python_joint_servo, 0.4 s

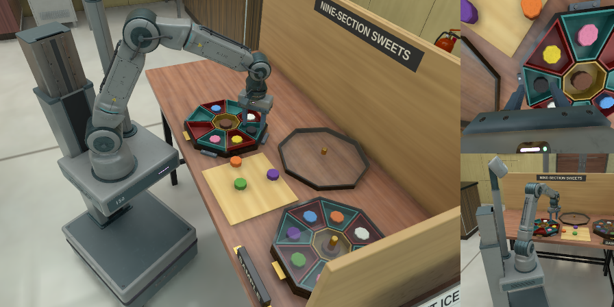R joints -55 22 -7 94 3 64 119, 392 387 71, 0 1 -100, -95 -31 -1, 53. Torso joints 325. Base. Camera 914 -368 790, -46 56 -69, 75 66 3
arm.servo_j([-0.952, 0.386, -0.121, 1.642, 0.055, 1.108, 2.070])
arm.gripper.move(0.053)
torso.move(0.325)
base.move(0.000, 0.000, 0.000)

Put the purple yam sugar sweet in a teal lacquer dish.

arm.servo_j([-0.826, 0.426, -0.168, 1.551, 0.080, 1.163, 1.989])
